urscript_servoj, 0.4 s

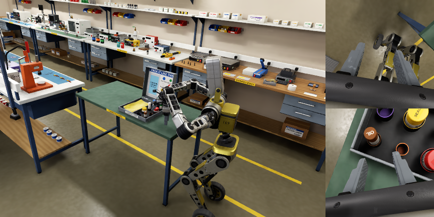R joints 96 24 -95 88 71 -65 49, 582 -42 113, 51 18 -84, 34 -94 1, 44. L joints 145 79 -108 120 118 -115 61, 291 339 251, 0 0 -100, 26 -97 0, 51. Torso joints 316. Base. Camera -232 1607 1019, 36 -82 -44, -90 -42 5
servoj([1.6781, 0.4256, -1.6578, 1.5325, 1.2452, -1.1368, 0.8599]) # right
rq_move(153) # right
servoj([2.5254, 1.3755, -1.8875, 2.0925, 2.0614, -2.0122, 1.0616]) # left
rq_move(138) # left
set_torso([0.316])
set_base([0.000, 0.000, 0.0000])

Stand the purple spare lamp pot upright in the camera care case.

servoj([1.6923, 0.7587, -1.6330, 1.9093, 1.2567, -1.1534, 0.8183]) # right
rq_move(147) # right
servoj([2.5261, 1.3743, -1.8871, 2.0916, 2.0616, -2.0127, 1.0618]) # left
set_base([0.000, 0.000, 0.0001])
